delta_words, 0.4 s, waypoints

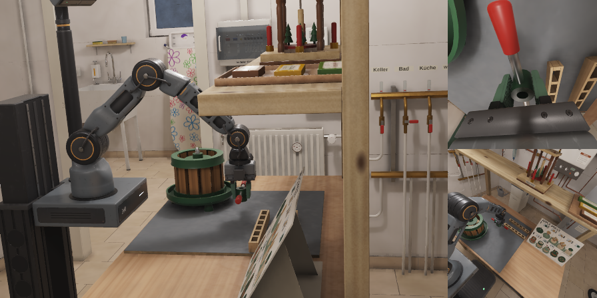R 25 565 1801, 0 100 0, 99 0 -14, 34. Base. Camera 657, -1 22 97, 100 6 0

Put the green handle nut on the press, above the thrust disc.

R left 11 up 91 away 23 ccw 7 close 10 B500500500
